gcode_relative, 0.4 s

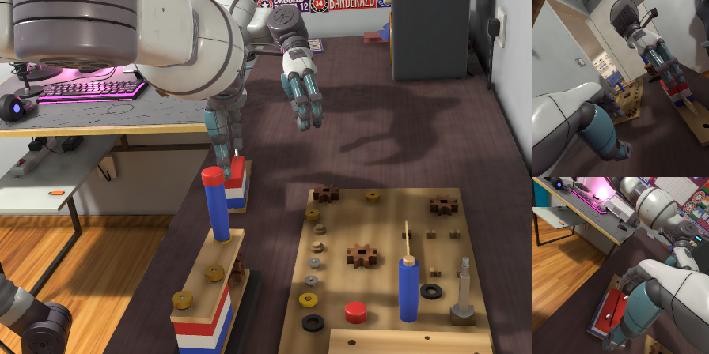R 567 64 102, 0 -1 -100, 7 100 -1, 109, tips 21 -7 153, 34 123 154, 9 123 154. L 728 206 99, 8 -42 -90, -15 89 -43, 60, tips 21 -18 154, 30 -99 155, 6 -99 154. Base. Camera 666 -1069 634, -2 89 -46, 100 -2 -10

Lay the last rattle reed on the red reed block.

T1 G91 G1 X1.1 Y-0.4 Z6.9 A0.0 B0.0 C0.0 S104.8
T1 M100 (thumb) 0.1 2.4 0.0
T1 M100 (index) 0.0 -3.3 0.0
T1 M100 (middle) 0.0 -2.2 0.0
T2 G91 G1 X0.0 Y0.0 Z0.0 A0.0 B0.0 C0.0 S60.4
